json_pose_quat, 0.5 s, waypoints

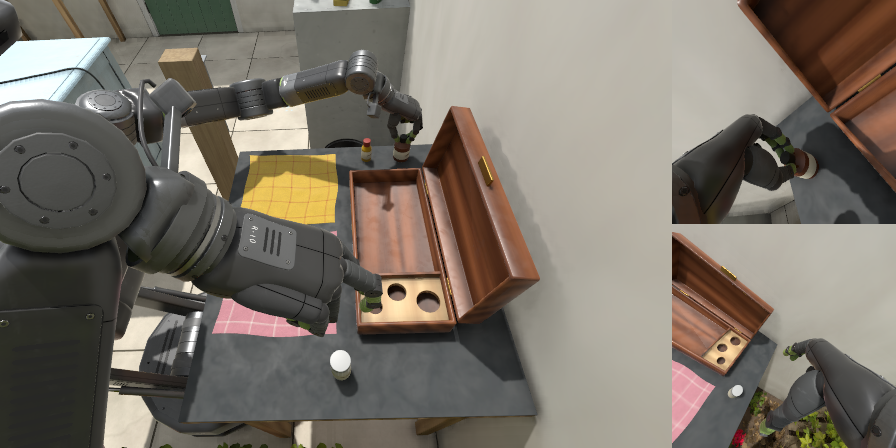R 479 -219 357, 0 0 -100, 100 0 0, 96, tips 15 -12 123, 24 105 124, 6 106 125, -10 40 66, -22 38 60. L 686 358 72, 7 7 -99, -100 -1 -7, 13, tips 15 -31 124, 24 -58 126, 7 -58 125, -10 -40 64, -21 -39 58. Base. Camera 518 -359 670, -2 59 -81, 100 -1 -4
{"right": {"position": [0.479, -0.219, 0.357], "rotation": [0.001, -0.707, -0.707, 0.001], "gripper": 0.096, "thumb": [0.015, -0.012, 0.123], "index": [0.024, 0.105, 0.124], "middle": [0.006, 0.106, 0.125], "ring": [-0.010, 0.040, 0.066], "little": [-0.022, 0.038, 0.060]}, "left": {"position": [0.686, 0.358, 0.072], "rotation": [0.050, -0.709, 0.703, 0.001], "gripper": 0.013, "thumb": [0.015, -0.031, 0.124], "index": [0.024, -0.058, 0.126], "middle": [0.007, -0.058, 0.125], "ring": [-0.010, -0.040, 0.064], "little": [-0.021, -0.039, 0.058]}, "base": [0.000, 0.000, 0.000]}

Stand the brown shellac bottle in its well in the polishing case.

{"right": {"rotation": [0.001, -0.707, -0.707, 0.004], "index": [0.024, 0.106, 0.124], "middle": [0.005, 0.106, 0.125], "ring": [-0.010, 0.041, 0.066], "little": [-0.021, 0.038, 0.060]}, "left": {"position": [0.685, 0.358, 0.100], "rotation": [0.043, -0.706, 0.707, 0.000], "gripper": 0.000, "thumb": [0.016, -0.042, 0.121], "index": [0.022, -0.051, 0.124], "middle": [0.006, -0.054, 0.123], "ring": [-0.010, -0.040, 0.058], "little": [-0.021, -0.040, 0.053]}, "base": [0.000, 0.001, 0.001]}
